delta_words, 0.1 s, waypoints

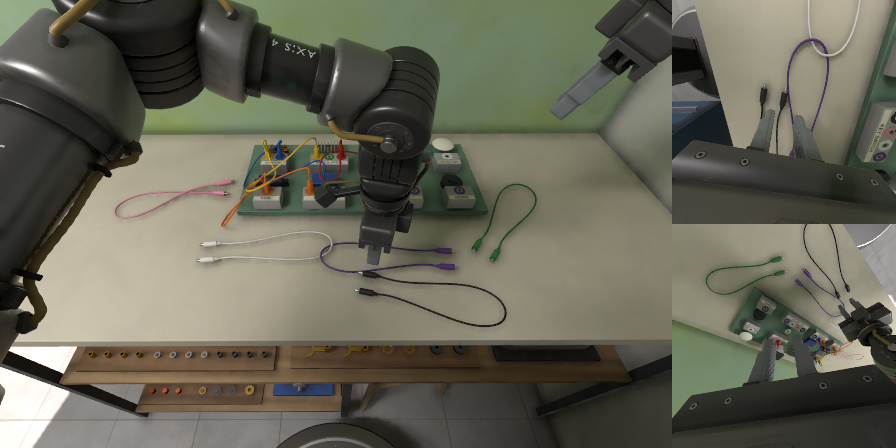R 304 216 388, -26 94 22, -65 0 -76, 25. L 67 448 317, 0 100 0, 24 0 97, 27. Base. Camera 535, 0 77 64, 100 0 0

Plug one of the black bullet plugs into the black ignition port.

R left 3 tipaway 0 L right 1 down 6 tipright 1 B500500500
